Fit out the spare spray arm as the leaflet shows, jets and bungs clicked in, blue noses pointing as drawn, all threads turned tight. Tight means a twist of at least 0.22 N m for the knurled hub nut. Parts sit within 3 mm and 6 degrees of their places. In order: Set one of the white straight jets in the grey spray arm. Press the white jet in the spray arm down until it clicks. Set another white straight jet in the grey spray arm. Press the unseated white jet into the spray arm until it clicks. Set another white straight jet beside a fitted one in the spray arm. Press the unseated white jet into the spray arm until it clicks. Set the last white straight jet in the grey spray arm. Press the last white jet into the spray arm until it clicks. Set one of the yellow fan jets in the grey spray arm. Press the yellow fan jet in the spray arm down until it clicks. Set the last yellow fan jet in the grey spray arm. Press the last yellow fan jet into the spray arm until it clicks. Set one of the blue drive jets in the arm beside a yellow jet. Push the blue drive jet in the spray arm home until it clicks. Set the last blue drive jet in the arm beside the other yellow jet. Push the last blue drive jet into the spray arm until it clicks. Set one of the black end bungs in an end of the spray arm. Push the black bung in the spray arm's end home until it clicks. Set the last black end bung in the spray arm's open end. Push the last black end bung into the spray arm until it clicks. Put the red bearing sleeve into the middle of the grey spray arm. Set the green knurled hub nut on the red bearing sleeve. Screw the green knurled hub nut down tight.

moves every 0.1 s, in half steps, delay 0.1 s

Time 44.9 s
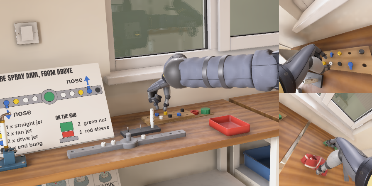C514 R664566628500600500482500598096t515488623i521606624m504606625r487607622l472604602e739551585 L514614636500600500577500437011t515472624i516435625m506456574r490460566l479461559e526559539

L499526499
L499524499
L500520500
L500510500
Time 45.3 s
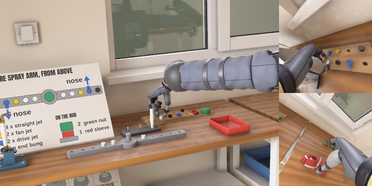C514 R664566628500600500482500598096t515488623i521606624m504606625r487607622l472604602e739551585 L514620635500600500577500437011t515472624i516435625m506456574r490460566l479461559e526562539

hold
hold
L501500499t500496500i500502501
Lt500495500i500503501
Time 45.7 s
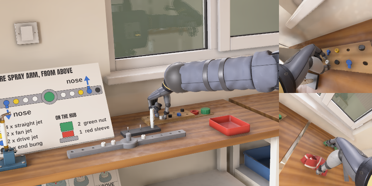C514 R664566628500600500482500598096t515488623i521606624m504606625r487607622l472604602e739551585 L514622635500600500577500437011t515472624i516435625m506456574r490460566l479461559e526562539

Lt500495500i500504500
Lt500495500i501507500
Lt500495500
Lt500497499i500504499
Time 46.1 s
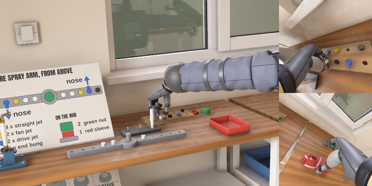C514 R664566628500600500482500598096t515488623i521606624m504606625r487607622l472604602e739551585 L514622635500600500577500437004t515467625i516439626m506456574r490460566l479461559e526562539

Lt501493497i501507497m500500498r500500498l500500499
Lt501488496i501511496m500500497r500500497l500500497
L500496500t501488496i502511496m500500497r500500497l501500497
L500478500t501488496i502512496m500500497r500500497l501499497
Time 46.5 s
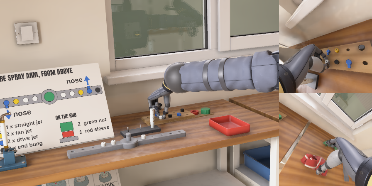C514 R664566628500600500482500598096t515488623i521606624m504606625r487607622l472604602e739551585 L514622635500600500577500437003t515466624i516440626m506456572r490460564l479461557e526562539

L499454499m500500497r500500497e494476497
L496428496500502500500m500500497r500500497l500500498e490466493
L493410487m500500497r500500497l500500498e485462484
L480412467500504500500e473462465
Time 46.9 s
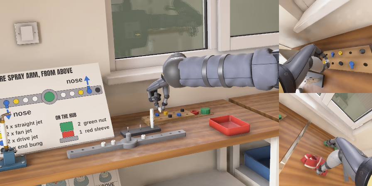C514 R664566628500600500482500598096t515488623i521606624m504606625r487607622l472604602e740551585 L513610635500600500577500436003t515466624i516440626m507456568r490460560l479460555e525558538

L465424443499506499500t501489497m500500497r500499497l500499498e462470442
L458442424499506499500
L458458413500506500500m500500497l500499498
L467476404
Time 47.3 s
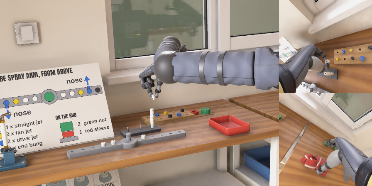C514 R664566628500600500482500598096t515488623i521606624m504606625r487607622l472604602e740551585 L506595621500600500575500433003t515466624i516440626m507456565r490459557l478459552e517552527

L479494399499504499500m500499498r500499499l500499499
L488516398
L495532402500502500500
L502544412500502500500r499499499
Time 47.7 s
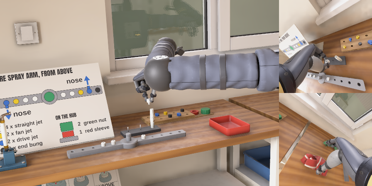C514 R664566628500600500482500598096t515488623i521606624m504606625r487607622l472604602e740551585 L502595599500600500573500431003t515466624i516440626m507455563r490458556l478458551e510551504

L506550425
L507550446
L507546466
L503538483
